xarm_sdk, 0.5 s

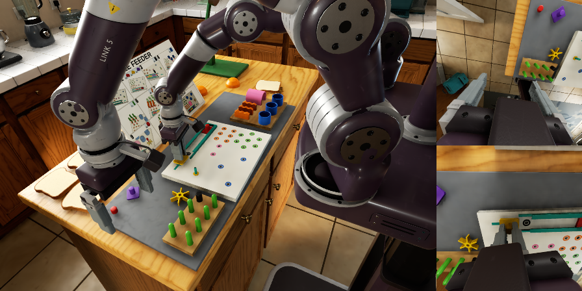R 520 46 60, -1 0 -100, 20 -98 0, 14. L 386 364 235, 0 0 -100, 0 -100 0, 94. Base. Camera 56 564 640, 41 -66 -63, -87 -48 -6
right.set_servo_cartesian([520.3, 46.0, 60.1, -180.0, 0.4, 11.4])
right.set_gripper_position(131)
left.set_servo_cartesian([386.3, 364.0, 235.1, 179.9, 0.1, 0.0])
left.set_gripper_position(850)
base.move(0.0, 0.0, 0.0)

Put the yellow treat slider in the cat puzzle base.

right.set_servo_cartesian([521.5, 13.7, 51.5, -179.9, 0.3, 11.4])
right.set_gripper_position(4)
left.set_servo_cartesian([386.3, 363.9, 235.0, 179.9, 0.2, 0.0])
